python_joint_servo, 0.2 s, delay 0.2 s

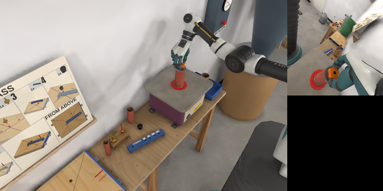R joints 70 16 38 45 -110 -86, 603 -292 336, 0 0 -100, 6 100 0, 36, tips 15 20 124, 24 71 126, 6 71 126, -10 40 66, -22 39 59. Torso joints 453. Base. Camera 176 601 1099, 43 -55 -72, -81 -59 -2
arm.servo_j([1.217, 0.280, 0.666, 0.781, -1.923, -1.505])
arm.gripper.move(0.036)
arm.move_thumb(0.015, 0.020, 0.124)
arm.move_index(0.024, 0.071, 0.126)
arm.move_middle(0.006, 0.071, 0.126)
arm.move_ring(-0.010, 0.040, 0.066)
arm.move_little(-0.022, 0.039, 0.059)
torso.move(0.453)
base.move(0.000, 0.000, 0.000)

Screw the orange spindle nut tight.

arm.servo_j([1.187, 0.286, 0.721, 0.799, -1.921, -1.455])
arm.gripper.move(0.019)
arm.move_thumb(0.017, 0.048, 0.116)
arm.move_index(0.022, 0.058, 0.122)
arm.move_middle(0.006, 0.060, 0.121)
arm.move_ring(-0.010, 0.040, 0.063)
arm.move_little(-0.021, 0.039, 0.056)
